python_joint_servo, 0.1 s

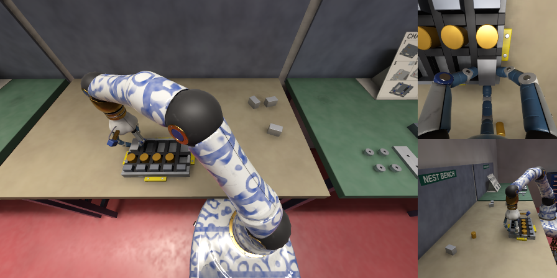R joints -52 34 6 73 -3 74 -2, 356 444 908, -2 -1 -100, 50 86 -2, 36, tips 0 -28 146, 23 13 147, -21 11 146. Torso joints 402. Base. Head 0 55. Camera 12 151 1416, 57 0 -82, 0 -100 0
arm.servo_j([-0.908, 0.598, 0.109, 1.277, -0.049, 1.291, -0.031])
arm.gripper.move(0.036)
arm.move_thumb(0.000, -0.028, 0.146)
arm.move_index(0.023, 0.013, 0.147)
arm.move_middle(-0.021, 0.011, 0.146)
torso.move(0.402)
base.move(0.000, 0.000, 0.000)
head.move(0.001, 0.961)

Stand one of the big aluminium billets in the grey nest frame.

arm.servo_j([-0.908, 0.593, 0.110, 1.258, -0.049, 1.314, -0.031])
arm.gripper.move(0.044)
arm.move_thumb(0.000, -0.033, 0.146)
arm.move_index(0.028, 0.015, 0.147)
arm.move_middle(-0.027, 0.014, 0.146)
head.move(-0.002, 0.960)
